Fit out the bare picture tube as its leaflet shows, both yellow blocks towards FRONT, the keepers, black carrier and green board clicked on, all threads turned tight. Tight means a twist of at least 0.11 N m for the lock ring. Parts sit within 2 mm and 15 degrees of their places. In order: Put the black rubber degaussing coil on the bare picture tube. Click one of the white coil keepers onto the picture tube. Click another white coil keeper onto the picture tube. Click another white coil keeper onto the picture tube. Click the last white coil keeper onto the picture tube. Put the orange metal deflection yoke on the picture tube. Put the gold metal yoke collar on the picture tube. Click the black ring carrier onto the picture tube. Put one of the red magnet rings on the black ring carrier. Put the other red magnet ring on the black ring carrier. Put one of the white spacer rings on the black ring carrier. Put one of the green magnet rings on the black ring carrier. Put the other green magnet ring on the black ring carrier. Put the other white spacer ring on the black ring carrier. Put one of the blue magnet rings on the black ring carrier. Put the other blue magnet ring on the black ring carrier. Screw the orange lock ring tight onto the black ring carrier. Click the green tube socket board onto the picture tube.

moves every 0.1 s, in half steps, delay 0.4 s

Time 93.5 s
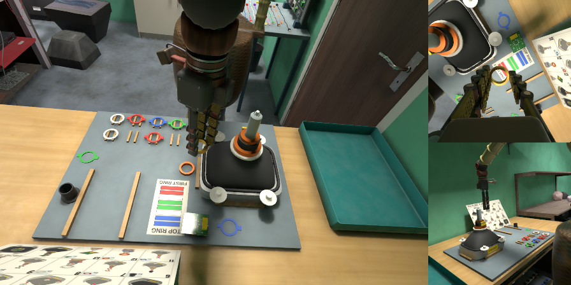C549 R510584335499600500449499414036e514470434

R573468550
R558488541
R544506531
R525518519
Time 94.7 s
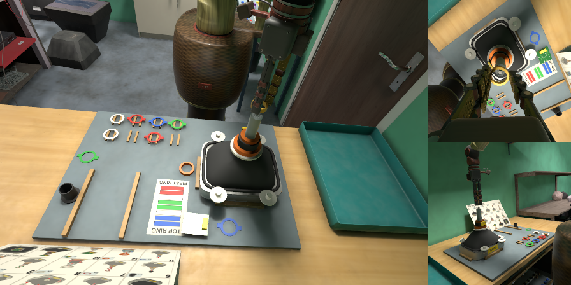C549 R540574354500600500449500414036e524460449

hold
hold
hold
R498508500
R498522498
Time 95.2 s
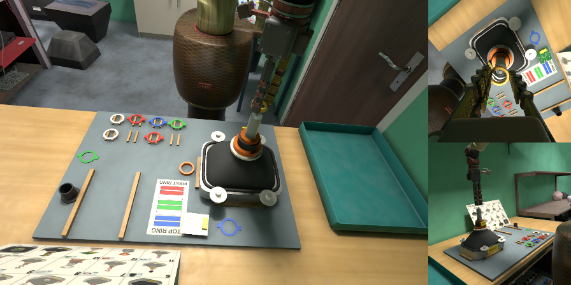C549 R539574354500600500449500414036e524460448

R498528500
R498524502
R498522502
R498526504
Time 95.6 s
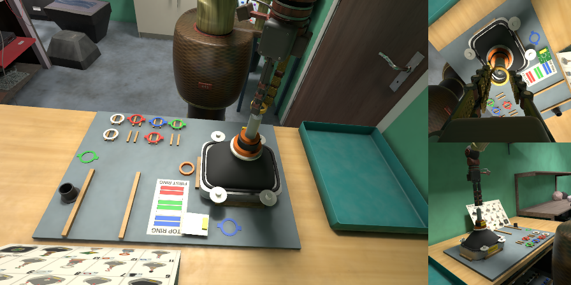C549 R539576354500600500449500414036e524461447

R496540502
R496552502
R496556502
R498550502
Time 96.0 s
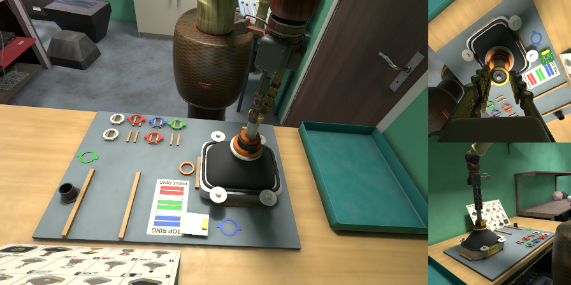C549 R539583353500600500449500414036e524463445

R498534502498500500500
R496520504
R496506504
hold
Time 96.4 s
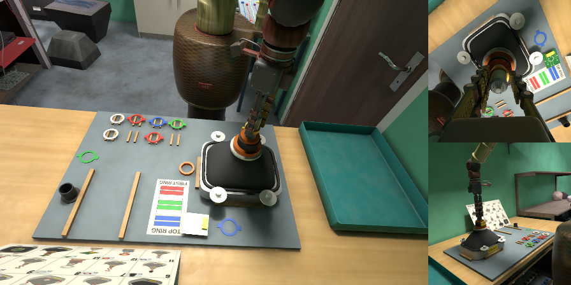C549 R539594353500600501449501414036e525467440

hold
R498498502500500500510
R498498502500500500509
hold
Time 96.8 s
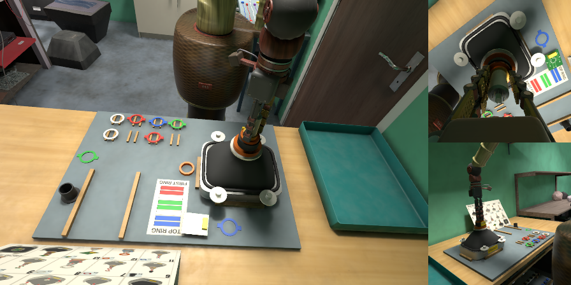C549 R539597353500600500449500414036e525468440

hold
hold
hold
hold
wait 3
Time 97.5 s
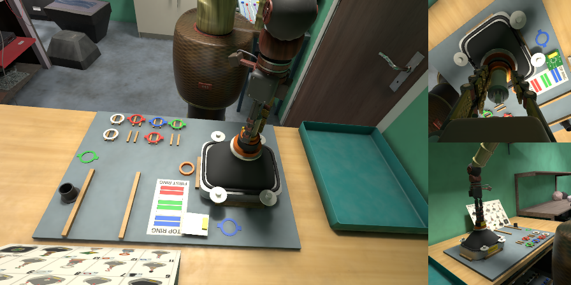C549 R539598353500600500449500414045e525468439

R498484502
R498468502
R498446504
R496428504500500500507
R496408502500498500500
R494398500500494500500
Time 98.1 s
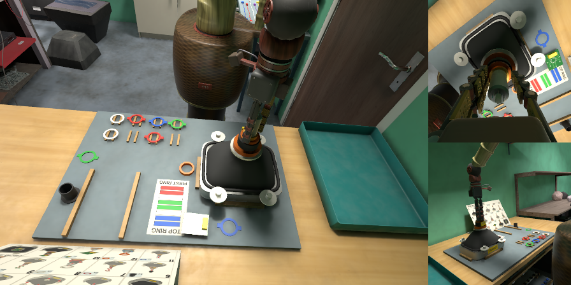C549 R539596353500600500449500414045e525467441

R482398499500492500500
R468408496502490500500
R451428493502488500500
R435450490500488500500
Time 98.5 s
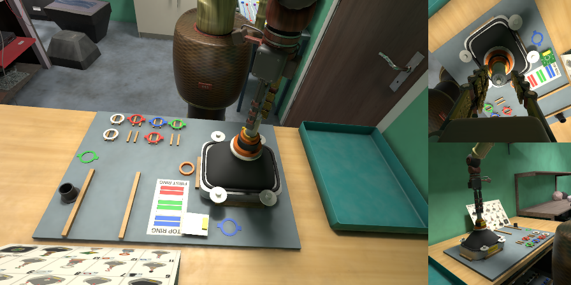C549 R539580353500600499450500414047e524461447

R417476487500488500500
R403492484500488500500
R397512484500488500500
R397526484500488500500
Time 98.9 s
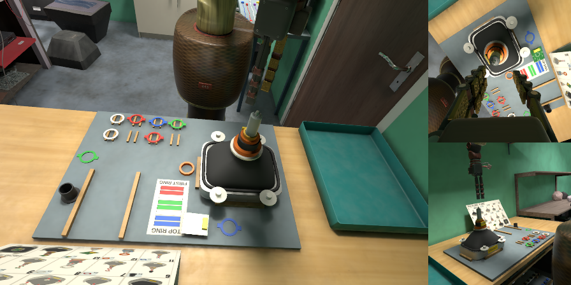C549 R531563352500600500457500410052e520457451

R399536484500488502500
R403542486498488502500
R405546486498488502500
R405550486498488500500
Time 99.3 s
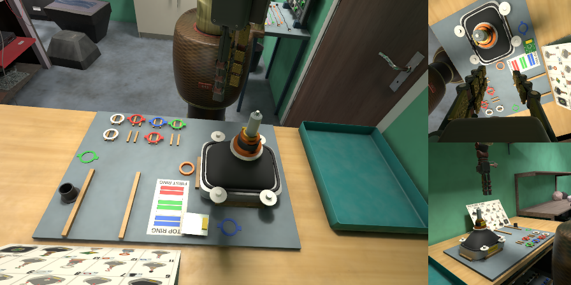C549 R511563348501600500465501406052e512459447

R407554485500488500500
R409556487500488502500
R411558487498488502500
R413560487498488502500
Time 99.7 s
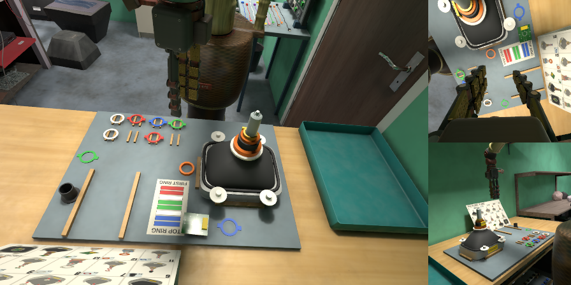C549 R491573344500600500474500404052e504465440

R413560487498488500500
R415562487498488500500
R415564487498488502500
R417566487498488502500
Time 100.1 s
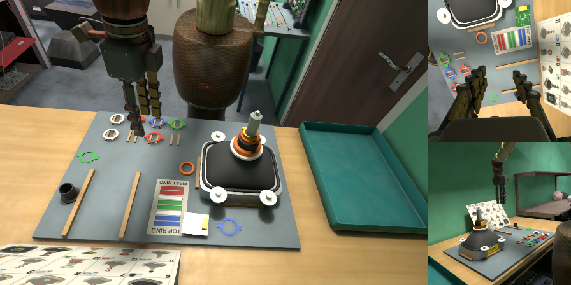C549 R471585340501600501482501402052e494474433

R419566487498488502500
R421566487498488502500
R423566486498488502500
R423568486498488500500
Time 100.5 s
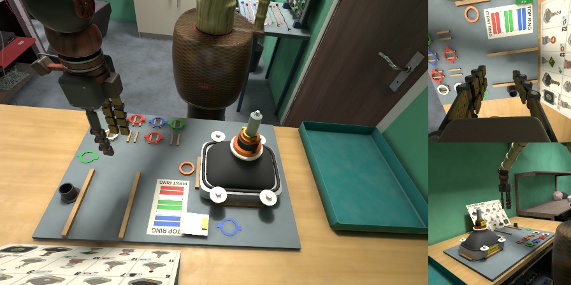C549 R453600337501600501491501400052e484485425

R425570486498488500500
R429568488498488502500
R441560489498488502500
R455550493498488502500
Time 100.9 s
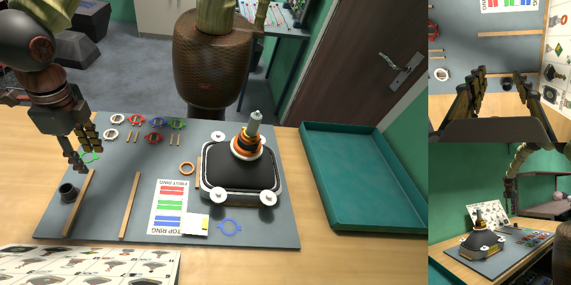C549 R435614334501600501501501400052e473500419

R474534496498488502500
R486520499498490502500
R494508500498494502500
hold
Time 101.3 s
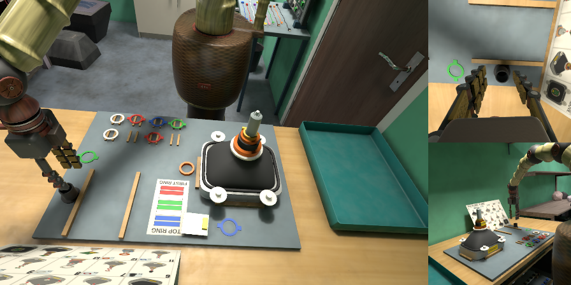C549 R421629331501600501510501400052e465516415

hold
hold
hold
R504496502
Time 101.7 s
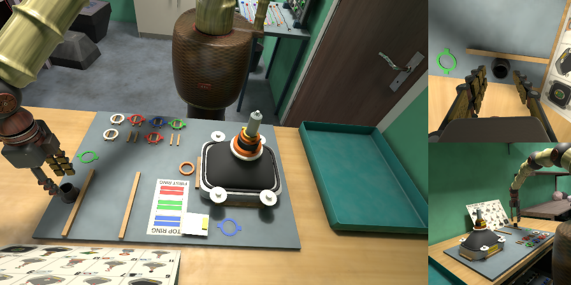C549 R417634330500600500516500401052e463519415

R506496502
R508494502
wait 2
R502498504
hold
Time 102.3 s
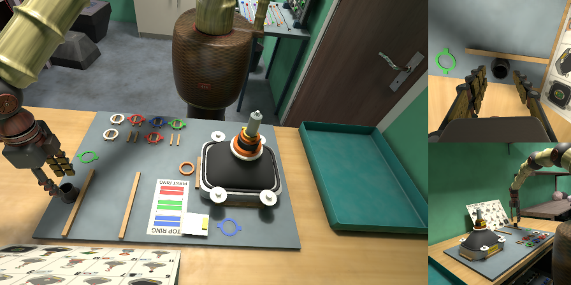C549 R418634330500600500516500401052e464519415

R500502504
R500510502
R500526502
R500536502
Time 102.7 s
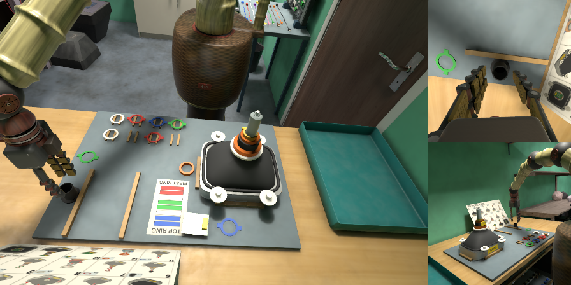C549 R418634330500600500516500401052e464519415

R502540502
R502536502
R502526502
R502516504
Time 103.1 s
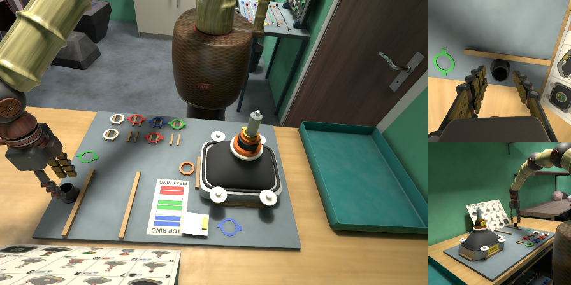C549 R418638330500600500516500401052e463523414

R502506502
hold
hold
R502496502500500500474
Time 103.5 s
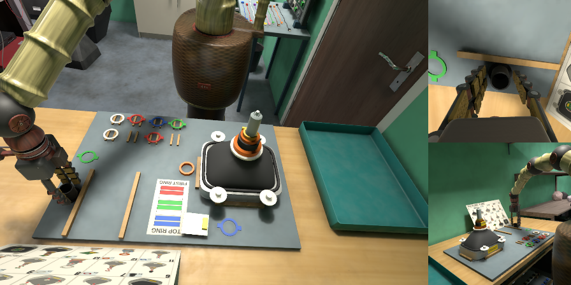C549 R418646330500600500516500401052e463528413

hold
hold
hold
hold
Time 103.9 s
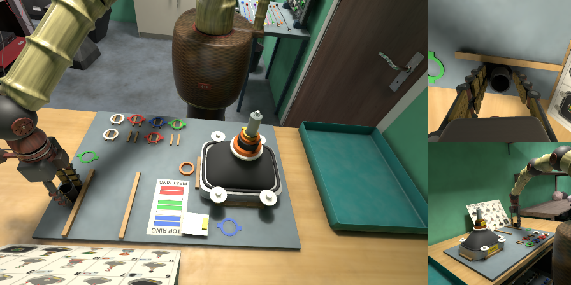C549 R418647330500600500516500401052e463528413

hold
hold
hold
R504496504500500500492
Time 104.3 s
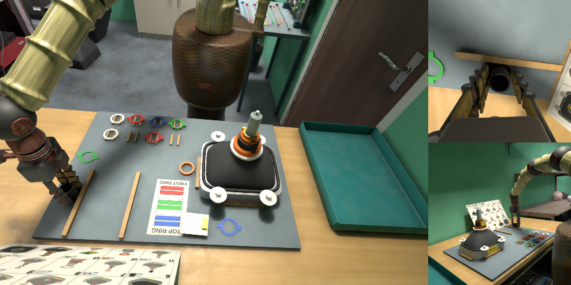C549 R418647330500600500516500401034e462528413

hold
hold
R502496502
hold
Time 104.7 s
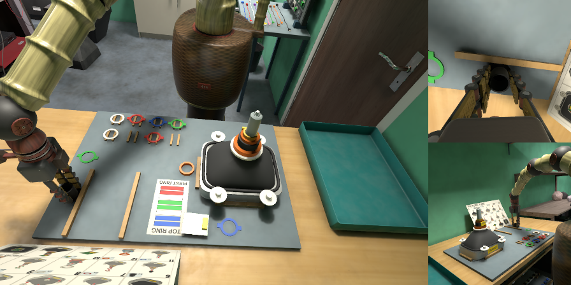C549 R418647330500600500516500401033e463528413

hold
R504482502
R508468504
R522450507
R543442510
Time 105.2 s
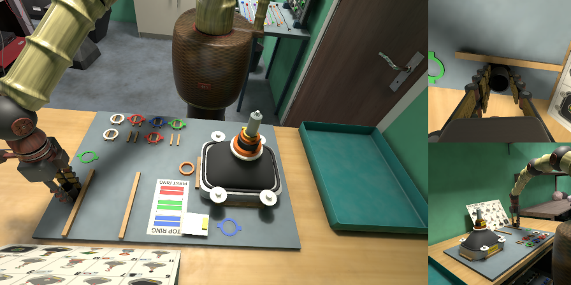C549 R418647330500600500516500401033e463528413

R561428512
R575426516
R585424517
R587428519
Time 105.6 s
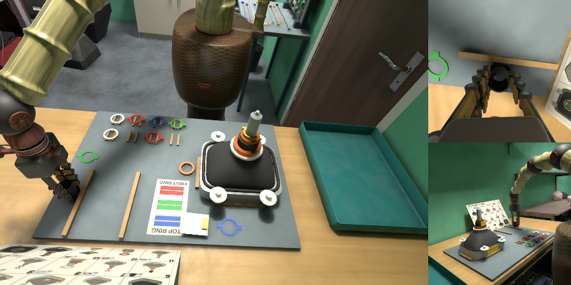C549 R420641331500600500516500401033e465519414

R589428519
R591430521
R593430519
R595432518
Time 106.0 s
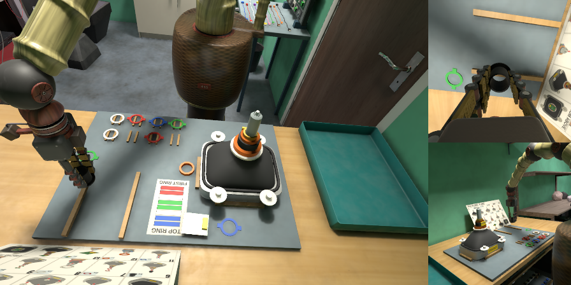C549 R436626334500600499516499401033e476501419

R595434518
R593434519
R593436521
R595436520
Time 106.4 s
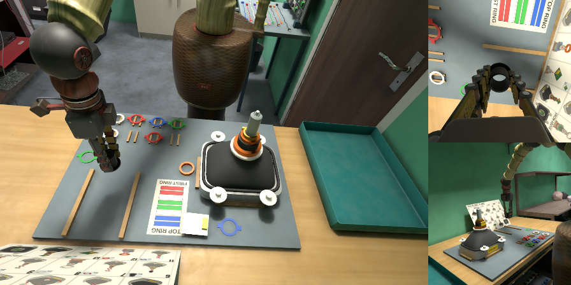C549 R455612338500600499516499401033e487486425

R597438520
R597438518
R595440518
R595442520
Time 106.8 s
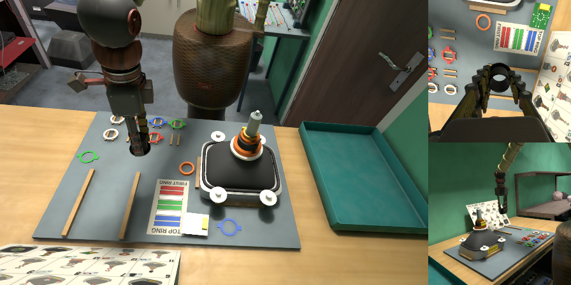C549 R475598341500600499516499401033e498475432

R597444520
R599444520
R599446520
R599450520
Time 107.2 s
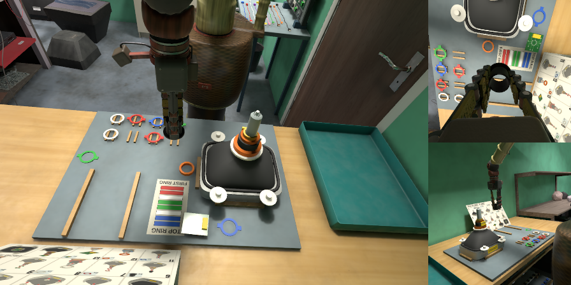C549 R496586345500600499516500401033e508466440

R597458520
R593466519
R579482517
R563496514
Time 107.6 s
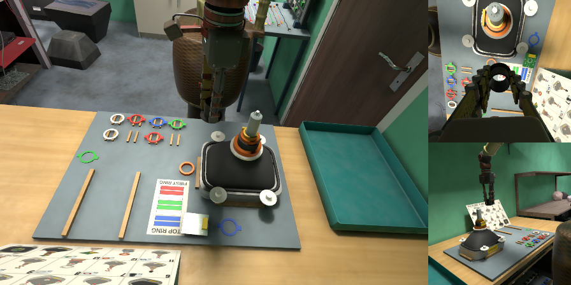C549 R517575350500600500516500401033e517461447

R537512510
R516518505
R502512504500500500500
hold
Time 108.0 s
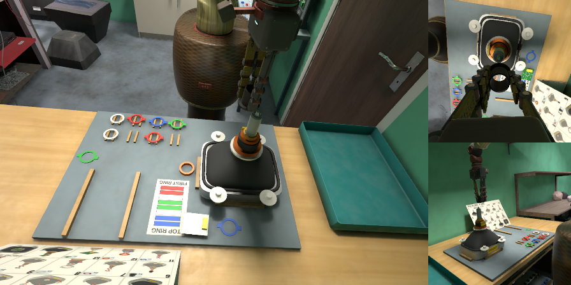C549 R536570353500600500516500401033e523459450

hold
hold
hold
hold
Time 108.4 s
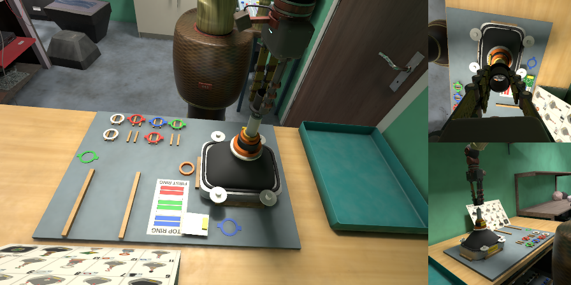C549 R540574354500600500516500401033e524460449

hold
R494498502
hold
R496496502
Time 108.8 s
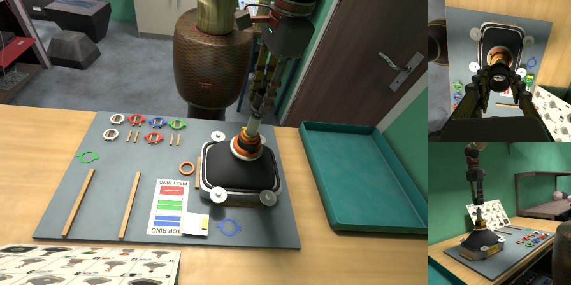C549 R540573354500600500516500401033e524460449

hold
hold
R498508502
R498520502
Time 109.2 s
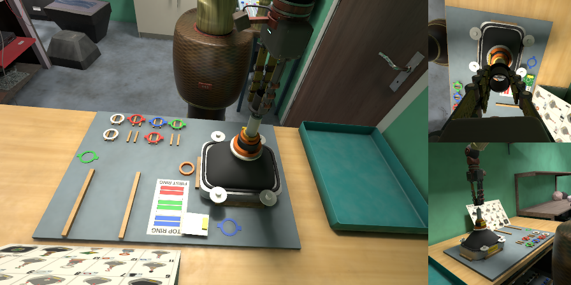C549 R539573354500600500516500401033e524460449

R498524504
R498518502
R498514502
R498512504
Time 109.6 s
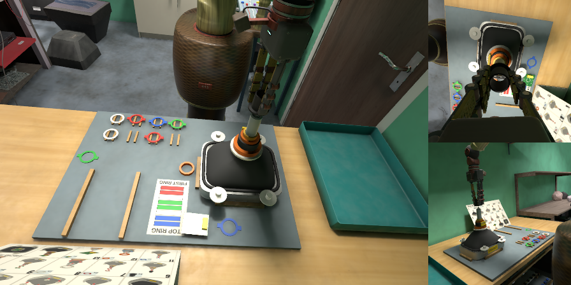C549 R539576354500600500516500401033e524461448

R498506504
hold
hold
hold
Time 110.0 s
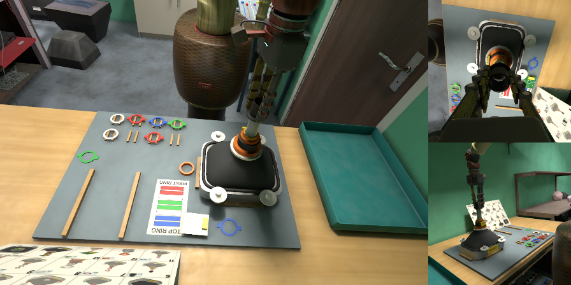C549 R539580354500600500516500401033e524462446

R498504502
R498514502
R498520502
R498520502
R498518504
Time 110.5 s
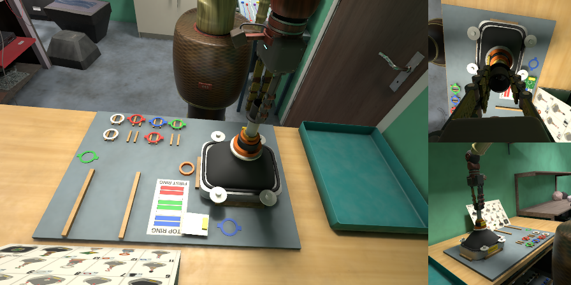C549 R539581354500600500516500401033e524462446

R498518504
R498518502
R498518502
R498518502
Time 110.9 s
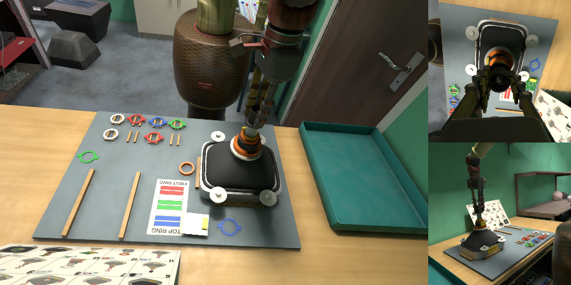C549 R539586354500600500516500401033e525464444

R496522502
R496526502
R496526502
R496534502
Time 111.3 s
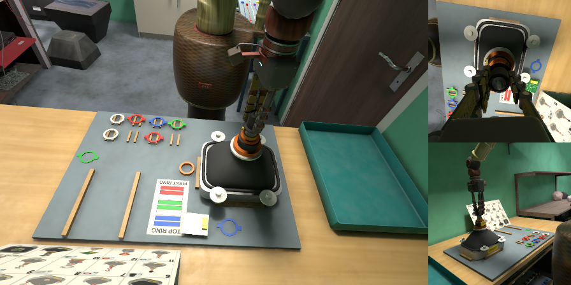C549 R540590354500600500516500401033e525465443

R496536502
R496532502
R496530502
hold
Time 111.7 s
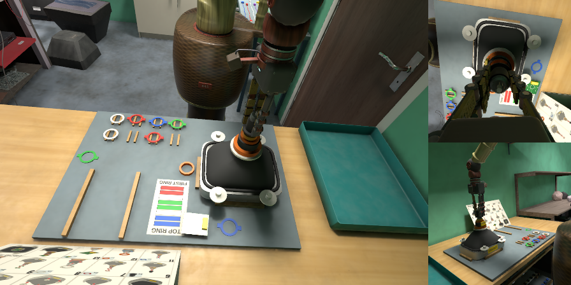C549 R540593354500600500516500401033e525467441

hold
R496518502
R496506502
R496500502
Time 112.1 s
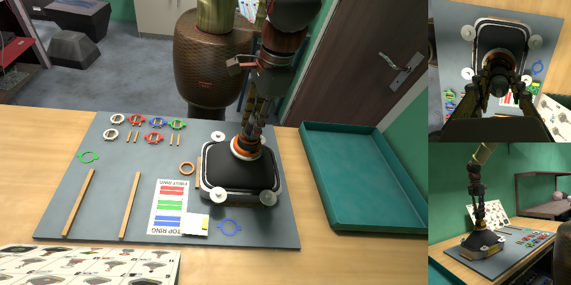C549 R540594354500600500516500401033e525468440

R496494502
R496492502
hold
hold
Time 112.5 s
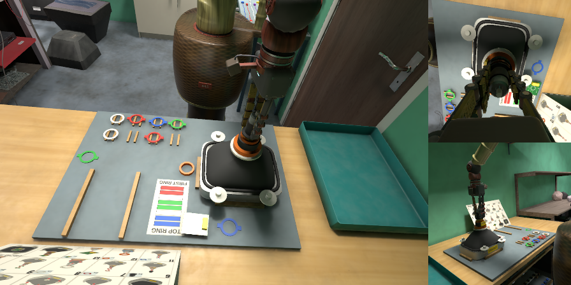C549 R540594354500600500516500401033e525467440

R496492502500500500517
hold
hold
hold
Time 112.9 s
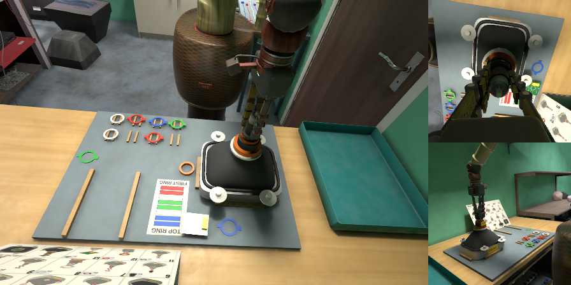C549 R540594354500600500516500401033e525467441

Re503500482
hold
hold
hold
hold
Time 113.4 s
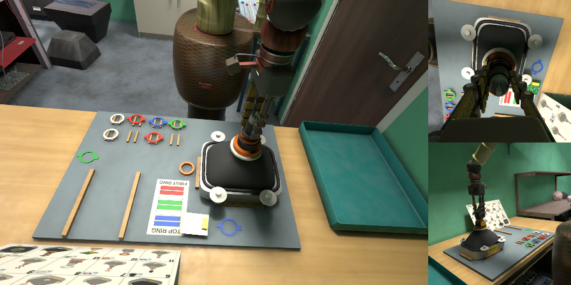C549 R539594354500600500516500401044e525466441

hold
hold
hold
R498484502
R498468504
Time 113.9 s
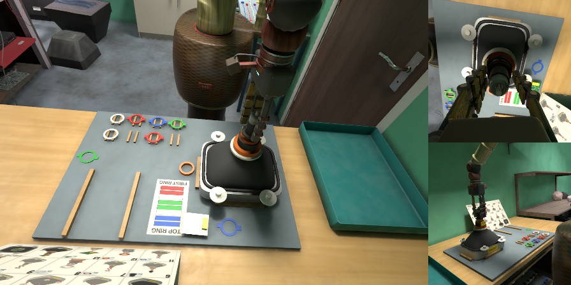C549 R539594354500600500516500401050e525466441

R498446504
R498432504
R494418500
R486414499502502500500
R474426496502504500500
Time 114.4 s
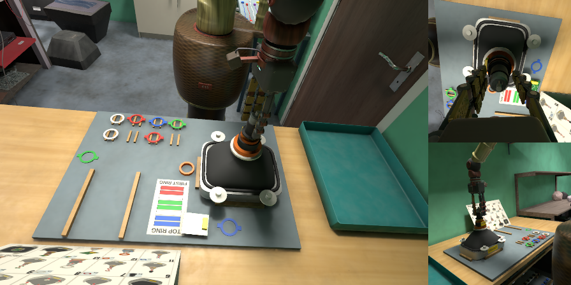C549 R539588354500600500516500401050e525464443

R460450496500504500500
R442476497500504500500
R426496500
R414520503500504500500
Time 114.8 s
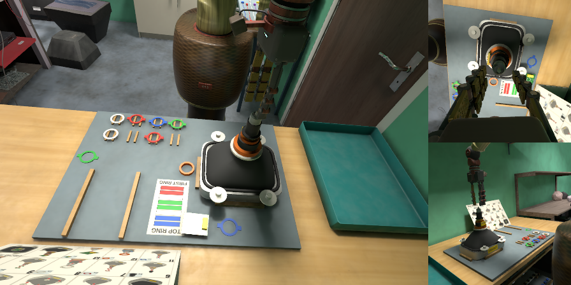C549 R537572353500600500514500401050e523459449

R410538507
R411554515500504500500
R415560521
R419566527500504502500
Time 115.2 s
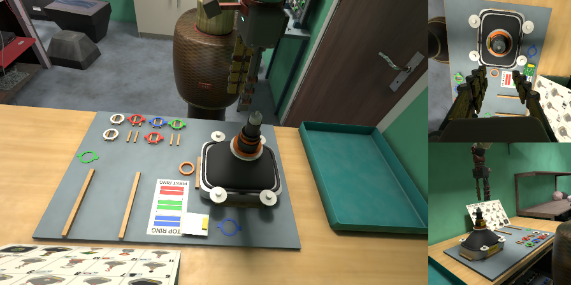C549 R522571352500600500512500401050e517459449

R424568531500504502500
R428570534498504502500
R432572536498504500500
R436574540
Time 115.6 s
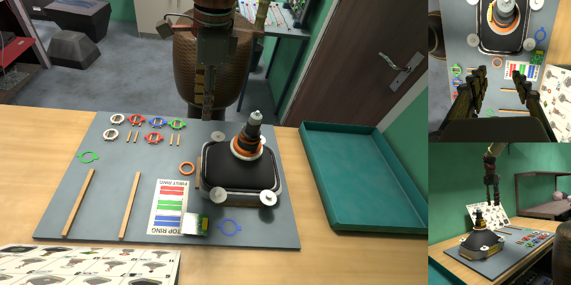C549 R504584356501600500509500400050e510461447

R438574542500504502500
R441574546500504502500
R443574549500504502500
R447576553500504500500
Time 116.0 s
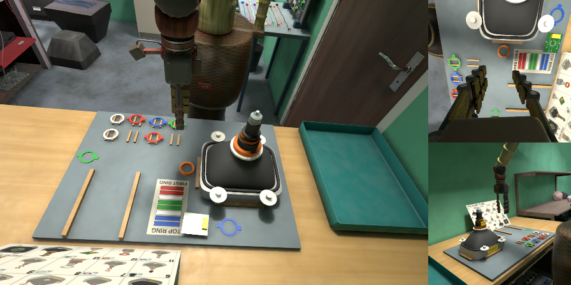C549 R489600363501600500507500400050e503465444

R451574553498504500500
R453572557
R459570558500504502500
R467560552500504502500
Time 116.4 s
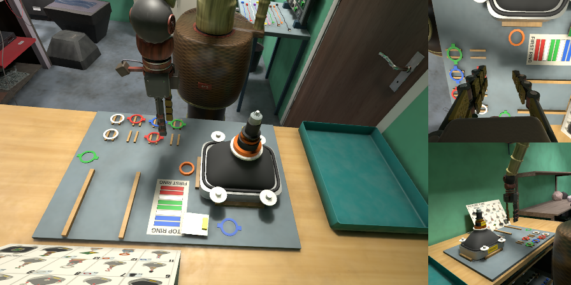C549 R477617372501600500504500400050e496470442

R474548544500504502500
R484532531500504502500
R491520523
R497508512500502500500
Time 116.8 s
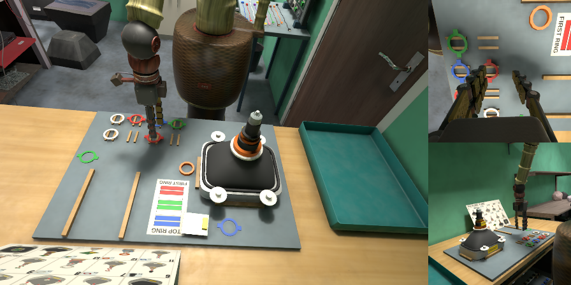C549 R468632384501600500501500400050e489476440

hold
hold
hold
hold
